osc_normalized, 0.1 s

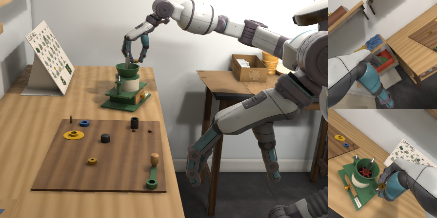R 751 -585 175, 0 0 -100, 98 18 0, 18, tips 21 37 153, 34 75 154, 9 77 155. L 546 602 289, 0 0 -100, -100 0 0, 119, tips 21 13 152, 30 -130 154, 6 -130 154. Base. Camera 714 1248 665, -5 -93 -37, -100 4 5

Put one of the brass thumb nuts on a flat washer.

[0.004, 0.008, -0.014, -0.031, -0.005, -0.001, 0.94, 0.000, 0.000, 0.000, 0.000, 0.000, 0.000, 0.000, 0.000, 0.000, 0.000, 0.000, 0.000, 0.000, 0.000, 0.000, -1.00, 0.000, 0.000, 0.000, 0.000, 0.000, 0.000, 0.000, 0.000, 0.000, 0.000, 0.000, 0.000]
